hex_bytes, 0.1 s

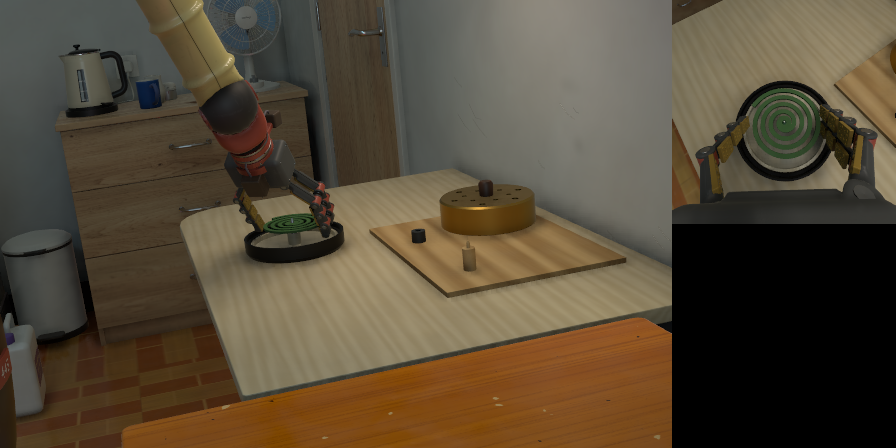R -113 375 1417, 20 80 56, 94 0 -34, 109. Camera 417, -3 26 96, 99 11 0

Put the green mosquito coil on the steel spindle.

7FC7FD806800800800108
